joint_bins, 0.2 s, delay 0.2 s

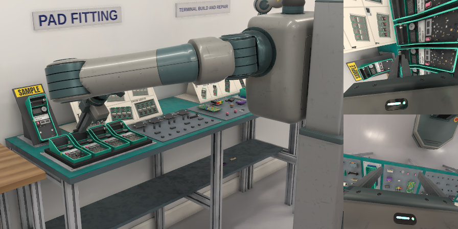R joints -20 120 18 126 -70 70 -138, 437 -414 214, 0 0 -100, 0 100 0, 128. L joints 82 64 -98 118 -139 58 -21, 667 352 70, 64 -2 -76, -76 2 -64, 8. Torso joints 619. Base. Camera -617 1140 572, 69 -66 -30, -70 -72 -1

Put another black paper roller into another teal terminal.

128 128 128 128 128 128 128 255 125 127 128 127 125 127 130 10 128 128 128 128
